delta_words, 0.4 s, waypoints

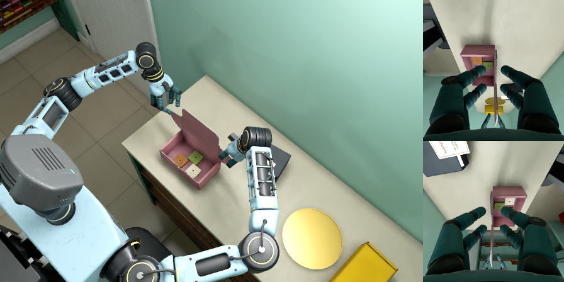R 72 1059 507, -27 93 24, -67 0 -75, 24, tips 18 -20 131, 19 20 131, -19 20 131, -19 -20 131. L -146 1061 700, 26 93 -24, 67 0 74, 24, tips 19 20 131, 19 -20 131, -19 -20 131, -19 20 131. Base. Camera 1270, 0 89 46, 100 -1 0

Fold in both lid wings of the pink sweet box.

R left 11 down 47 away 15 cw 1 close 1t500501500i500500500m500500500r500500500 L right 16 down 47 near 9 ccw 1 close 1t500500499i500500500m500500500r500499500 B500500500
